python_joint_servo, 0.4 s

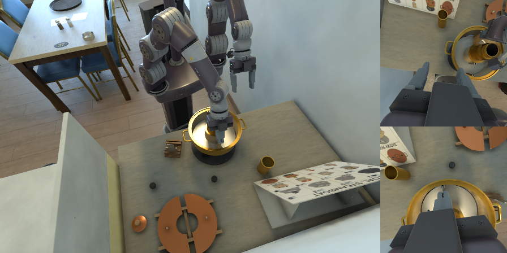R joints -17 20 11 104 -24 31 55, 503 -103 181, 33 -12 -94, -32 -95 0, 2. L joints -16 -5 -4 133 2 28 -3, 389 93 285, 44 -14 -89, -29 -96 1, 70. Torso joints 646. Base. Camera 795 -389 877, -50 26 -83, 52 85 -5
right.servo_j([-0.295, 0.357, 0.184, 1.809, -0.417, 0.535, 0.958])
right.gripper.move(0.002)
left.servo_j([-0.275, -0.086, -0.066, 2.328, 0.031, 0.487, -0.044])
left.gripper.move(0.070)
torso.move(0.646)
base.move(0.000, 0.000, 0.000)

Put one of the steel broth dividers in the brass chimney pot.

right.servo_j([-0.294, 0.357, 0.184, 1.808, -0.419, 0.534, 0.959])
right.gripper.move(0.022)
